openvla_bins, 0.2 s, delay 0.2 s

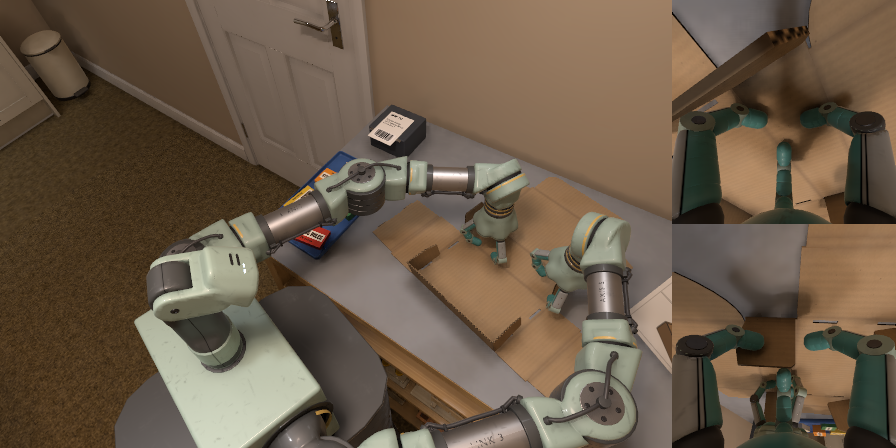R 455 128 997, 8 44 90, -99 15 2, 48, tips 0 -32 133, 28 16 133, -28 16 133. L 365 55 1130, 14 59 79, 79 -55 27, 40, tips 0 28 132, 24 -14 132, -24 -14 132. Base. Camera 978, -14 -60 -79

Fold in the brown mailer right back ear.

126 130 149 132 125 128 87 128 128 128 128 128 128 128 128 128 128 128 128 128 128 128 91 128 128 128 128 128 128 128 128 128 128 128 128
